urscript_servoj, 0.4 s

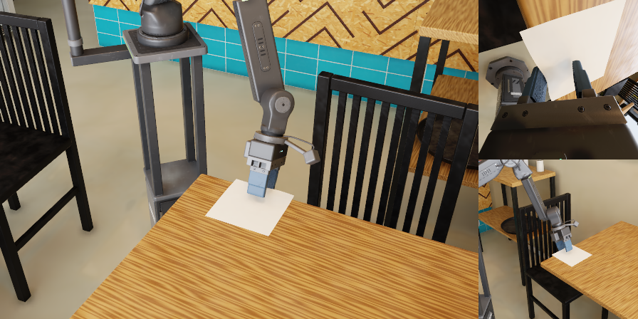R joints -19 58 102 -70 24 40, 498 85 755, 30 -30 -91, 65 -64 42, 45. Camera 1362 -265 1469, -78 27 -57, 33 94 0
servoj([-0.3398, 1.0093, 1.7829, -1.2195, 0.4154, 0.6966])
rq_move(133)

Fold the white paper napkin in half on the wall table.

servoj([-0.3182, 0.9852, 1.7430, -1.0181, 0.4162, 0.4688])
